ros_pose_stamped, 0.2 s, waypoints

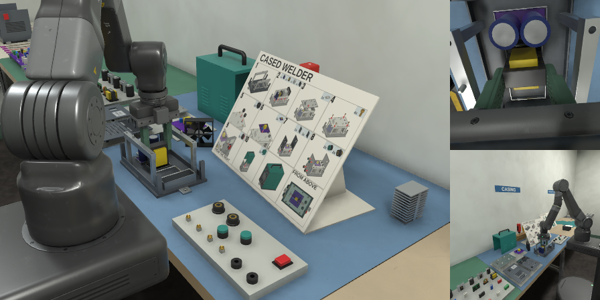R 343 271 864, 0 -1 -100, 100 1 0, 47. Base. Camera -75 -642 1339, 51 74 -44, 83 -56 0
pose: {position: {x: 0.3430, y: 0.2711, z: 0.8638}, orientation: {x: 0.704, y: 0.710, z: -0.004, w: 0.002}}
gripper: {position: 0.0474}
base: {forward: 0.0000, left: 0.0000, turn_left: 0.000}

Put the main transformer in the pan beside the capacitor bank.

pose: {position: {x: 0.3430, y: 0.2711, z: 0.8637}, orientation: {x: 0.707, y: 0.707, z: -0.003, w: 0.003}}
gripper: {position: 0.0564}
base: {forward: 0.0001, left: -0.0007, turn_left: 0.000}
